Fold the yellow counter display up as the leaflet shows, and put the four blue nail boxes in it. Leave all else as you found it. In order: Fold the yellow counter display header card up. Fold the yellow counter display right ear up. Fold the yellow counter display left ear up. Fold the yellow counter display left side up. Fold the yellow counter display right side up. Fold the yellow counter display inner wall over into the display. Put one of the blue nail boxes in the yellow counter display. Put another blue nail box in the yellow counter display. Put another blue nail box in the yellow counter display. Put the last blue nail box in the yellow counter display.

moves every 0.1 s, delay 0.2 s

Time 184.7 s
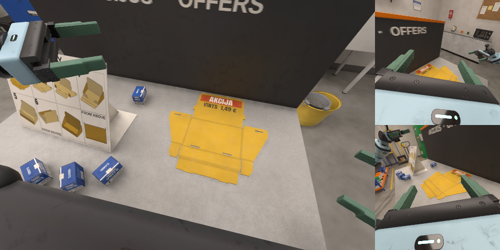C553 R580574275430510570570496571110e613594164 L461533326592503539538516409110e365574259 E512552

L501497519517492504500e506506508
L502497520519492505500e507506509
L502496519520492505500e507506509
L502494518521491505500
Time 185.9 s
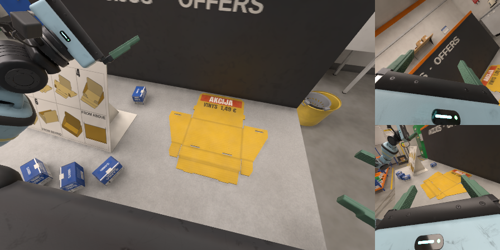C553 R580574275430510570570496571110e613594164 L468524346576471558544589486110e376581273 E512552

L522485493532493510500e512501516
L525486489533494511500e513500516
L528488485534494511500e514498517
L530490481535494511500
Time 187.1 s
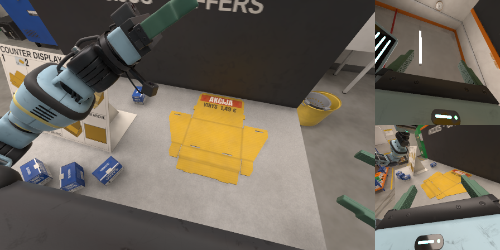C553 R580574275430510570570496571110e613594164 L508518319589454502502508600110e394577294 E512552

L532531466540502511500
L529534468540503511500e513484514
L526538472540504512500e513484513
L523542476540505512500e513484513
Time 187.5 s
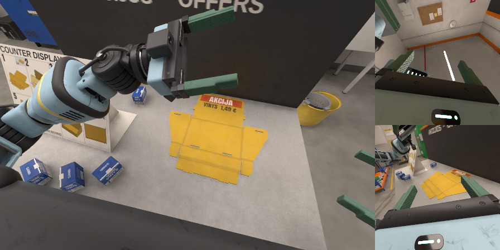C553 R580574275430510570570496571110e613594164 L522530304594475478507450586110e401571300 E512552

L519544481539505511500e513483512
L516546486538506511500e512483511
L512546491537506512500e512482510
L509546496536507512500e512482510
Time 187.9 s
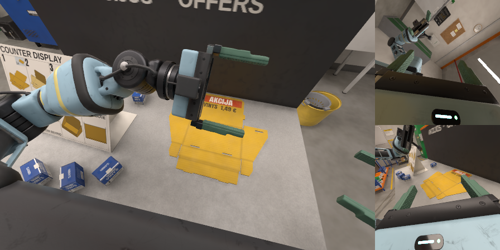C553 R580574275430510570570496571110e613594164 L531549296594508466524413544110e407565305 E512552

L505544501535508511500
L502542506534508511500
L500540510533507512500
L498537513531507512500
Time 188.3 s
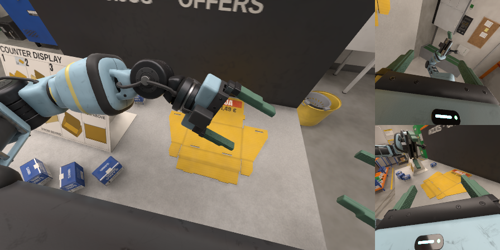C553 R580574275430510570570496571110e613594164 L534568296586541469541409491110e411558309 E512552

L496533516529508511500
L495529519528507511500
L493525521527507511500
L493521521525507510500e507485503
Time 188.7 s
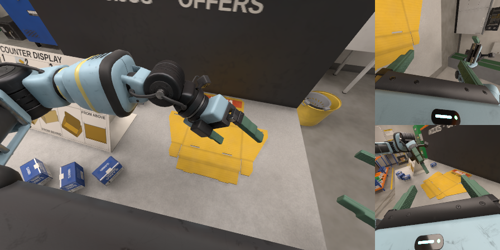C553 R580574275430510570570496571110e613594164 L533583302574566485551431449110e416552311 E512552

L492518522522506510500e507485503
L492514522521505509500e507487502
L493512521519505509500e506489502
L494508519517505508500e506489502
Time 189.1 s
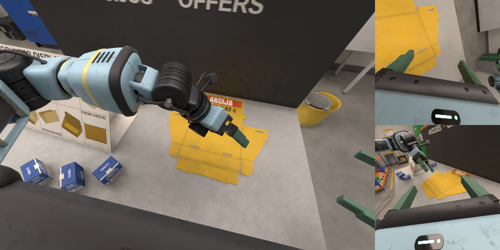C553 R580574275430510570570496571110e612594164 L530591312563578503553460425110e419546312 E512552

L494507518515504507500e505491501
L494504516514503506500
L495503514512503505500
L495504512509502505500
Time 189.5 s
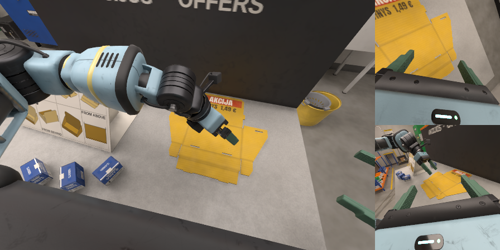C553 R580574276430510570570495571110e612594164 L527595320555581519551485415110e421543313 E512552

L496501510507502504500
L498500507506502503500
L499500505504501502500
L499500502
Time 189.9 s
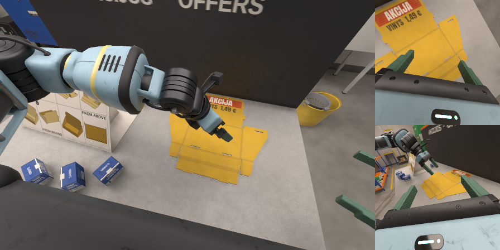C553 R580574276430510570570496571110e612594164 L526596324551582527548498412110e422541313 E512552

hold
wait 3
R501501502501501499500
R503502505502502498500
R505503508503502497500
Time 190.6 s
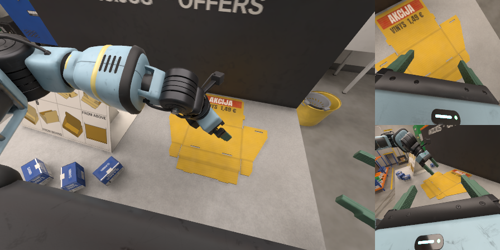C553 R580574276430510571571495571110e612594164 L525596325550582528548500412110e422541313 E512552

R507504512505503495500
R509505515506505493500
R510506518508506491500
R512507521509507489500e500510512
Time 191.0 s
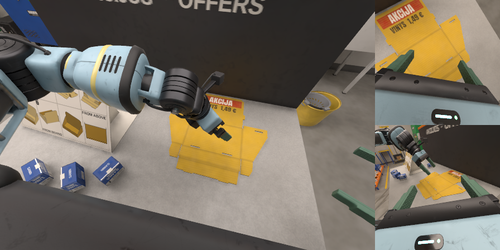C553 R582576280434510574573487567110e613596167 L525596325550582528548500412110e422541313 E512552

R513508524510507488500e500511515
R514508527511508486500e500510516
R515507529512509484500e500509518
R516507531513509482500e500509519
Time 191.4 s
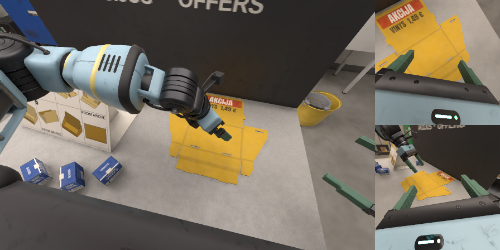C553 R587578289443509582575466556110e613599172 L525595324550582528548500412110e422540313 E512552

R516507533513509480500e500509522
R515506535514510477500e501509523
R513504536515510475500
R512501536515510472500
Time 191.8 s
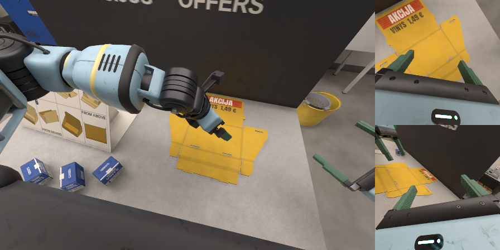C553 R594582303457507590567436537110e613604182 L525595325550582528548500412110e422541313 E512552

R509498537516510470500
R506495537517509467500e501505530
R502492537518509465500e502502532
R498489536518509463500e501501533
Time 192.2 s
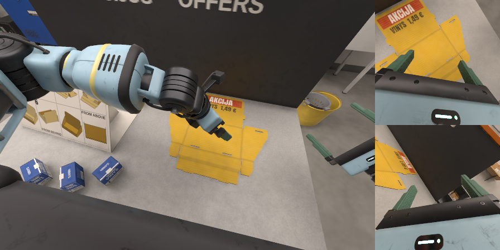C553 R598581319472499596536407510110e613606195 L525595324550582528548500412110e422541313 E512552

R492485535519509461500e499501535
R486481534520508459500
R479478532521507457500
R473476528523507456500
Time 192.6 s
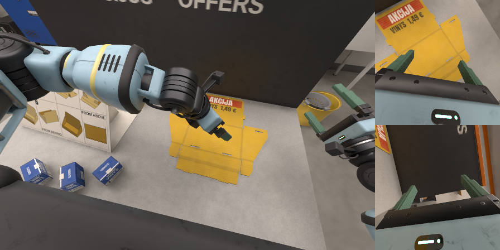C553 R597576335480485597480404481110e614606210 L525595325550582528548500412110e422541313 E512552

R467475525524506455500
R461475521525506454500
R455476517527505453500
R450480513528504453500
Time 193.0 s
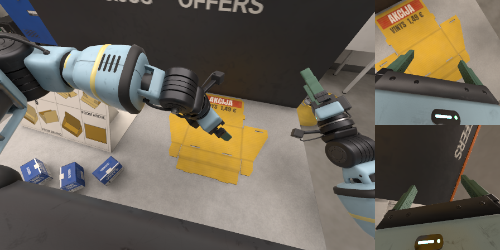C553 R584566347473467590424449459110e614603226 L525595325550582528548500412110e422541313 E512552

R447485508529502453500e500482533
R445491504530501453500
R445498501531500453500
R448506499532498453500
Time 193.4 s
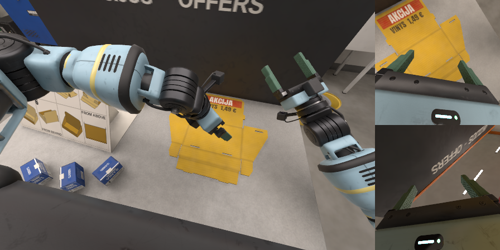C553 R562558351450457575414529459110e614596240 L525595325550582528548500412110e422541313 E512552

R453513497532496454500
R458520495531494456500
R465527495531493457500
R474532496530492458500e502471521
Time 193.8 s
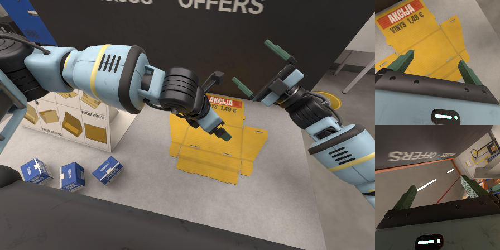C553 R541562351421471554459590487110e614585252 L525595325550582528548500412110e422541313 E512552

R483535497528490459500
R493536499526489460500
R501537500524488462500
R509536502521488464500
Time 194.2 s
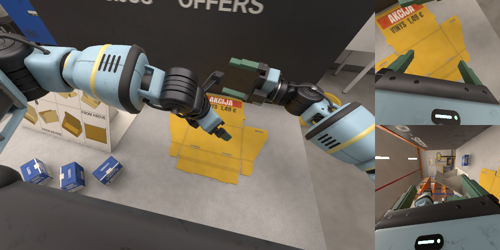C553 R531576349407506536518594529110e614574260 L525595325550582528548500412110e422541313 E512552

R516533503519488466500
R522529504516488468500e500474510
R526526505514489471500e500475509
R529521506512489473500
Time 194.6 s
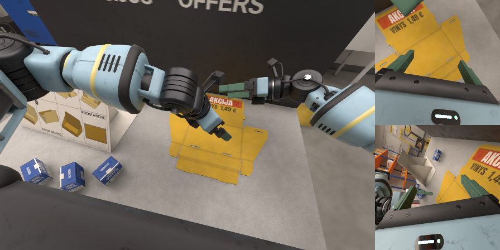C553 R536591350415544527551561561110e614564265 L525595325550582528548500412110e422541313 E512552

R530517506510490475500
R528513506508492478500
R526510505506493481500
R524507504504494484500
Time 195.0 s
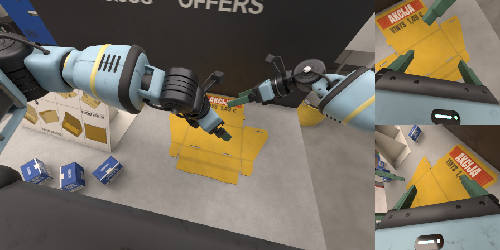C553 R549600352433570525557527578110e613556267 L525595325550582528548500412110e422541313 E512552

R521505504503495487500
R516503503503496490500
R511502502502498493500
R506501501501499496500
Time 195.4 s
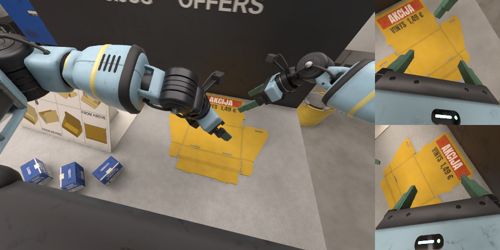C553 R559603354448582524554510584110e613552268 L525595325550582528548500412110e422541313 E512552

R502500500
hold
hold
R498500501 L500514500500500500480e502505500
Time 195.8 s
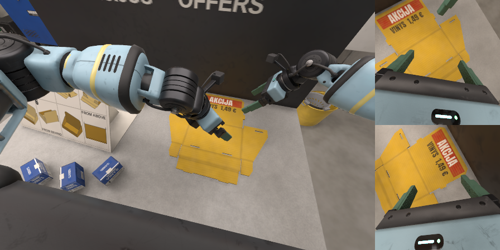C553 R561603354451584525553506585110e613551268 L525595325550582528548500412110e422541313 E512552

R496501502 L500529500500500500460e503513501
R495502503 L500535500
R495502503 L500532500
R494500504 L500519500
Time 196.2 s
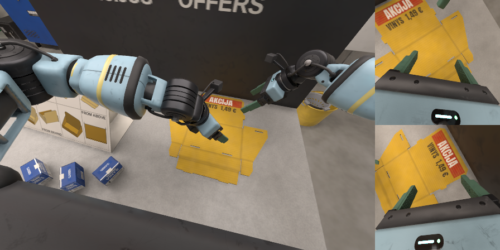C553 R560603355451584525553506585110e612552269 L525604324550582527548500412079e423545313 E512552

R493503503
R493503504
R493502505
R491503505e491498506
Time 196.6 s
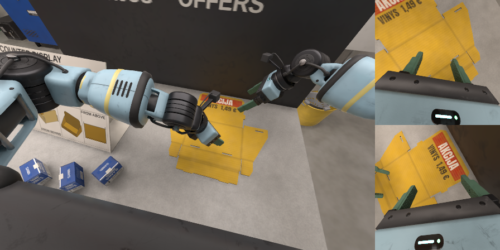C553 R557604357451584525553506585110e610552271 L525609324550582528548500412070e423549313 E512552

R490503505500500500497
R490503506
R489505506
R489503507
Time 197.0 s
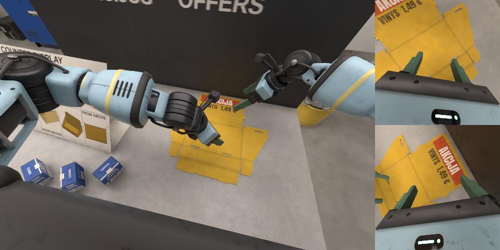C553 R553606359451584525553506585107e606552274 L525610325550582528548500412070e423549313 E512552

R488503507
R488503507
R488504507500500500497
R488504507
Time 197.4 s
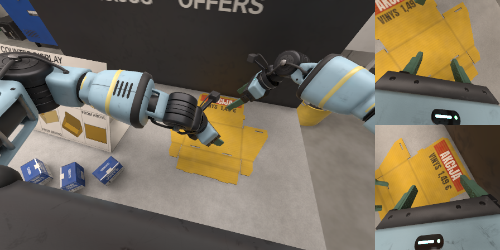C553 R548607362451584525553506585107e600553277 L525610325550582528548500412070e423549313 E512552

R486504508
R479506512
R474508515
R481506510 L500500500
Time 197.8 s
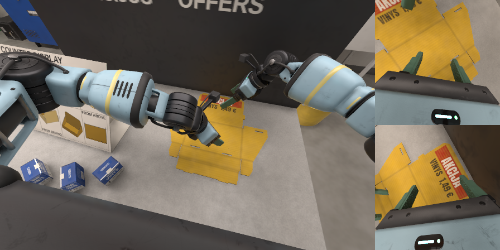C553 R541609366451584525553506585104e592555281 L525610325550582528548500412070e423549313 E512552

R493502504
hold
hold
L502511501500499500500
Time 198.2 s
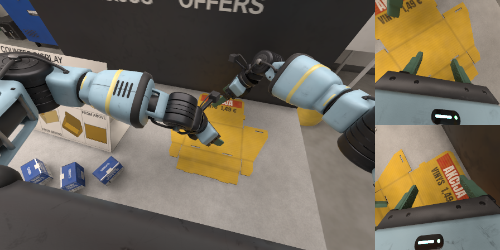C553 R536611369451584525553506585104e586555283 L525610325550582528548500412070e423549313 E512552

L503522503
L504527503500499500500
L504525504
L502520502e504511499
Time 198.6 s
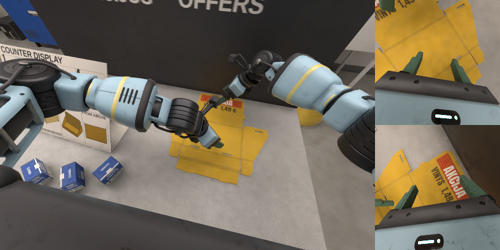C553 R536611369451584525553506585104e586555283 L527618326550582528550500413070e425554313 E512552

L500514499e502507499
L497508494501499499500e498505499
L494505487e495504499
L492506483e494505498
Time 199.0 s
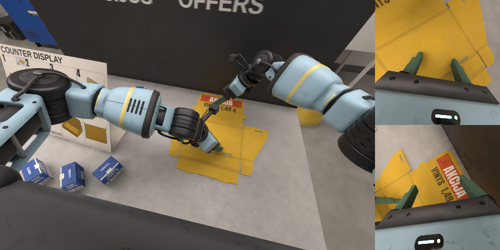C553 R537610369451584525553506585104e586555283 L527623326551581529550500414070e426557312 E512552

L491506482
L490506481
L491506482499501502500
L494506488
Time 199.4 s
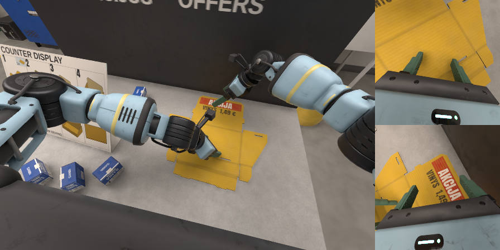C553 R537611369451584525553506585104e586556283 L524623319551580530551500414070e422559312 E512552

L496506494
hold
hold
R509519503499502501500 L499506499
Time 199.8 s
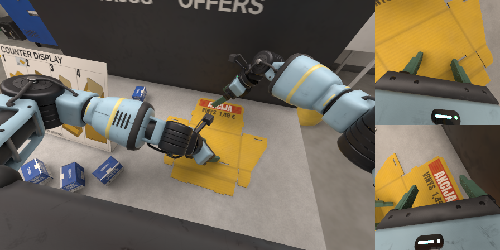C553 R536611369451584525553506585104e586555283 L523623317551581530550500414070e421560311 E512552

R517537504499503501500
R513537501 L500506500
R504523499
R499512495
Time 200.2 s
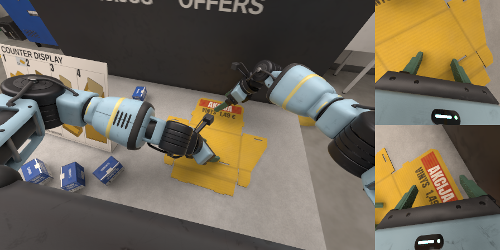C553 R541622370451584525555507583104e584562282 L523623317551581529550500414070e421560311 E512552

R498505493
R498503492
R497502491
R498500493
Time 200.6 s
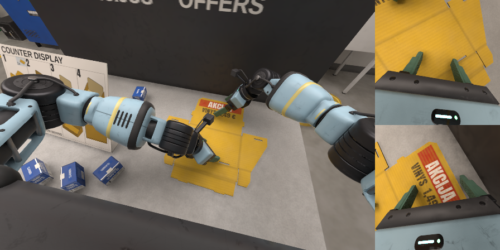C553 R541624368451583527555505583105e587563281 L523623317551581529550500414070e422560311 E512552

R498497495
R497494496
R497492496
R497489496
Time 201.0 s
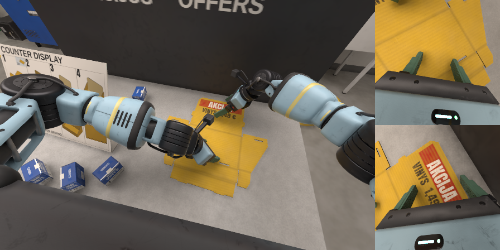C553 R541623367452583527555505583106e590562280 L523623316551581529550500413070e422559311 E512552

R497486495
R496481493
R496477491
R495473489
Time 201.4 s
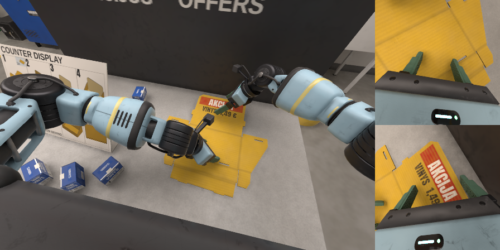C553 R540616366452583527555505583106e592559280 L523623316551581529550499413070e422559311 E512552

R494472486
R493470483
R492471480e517480493
R492473478
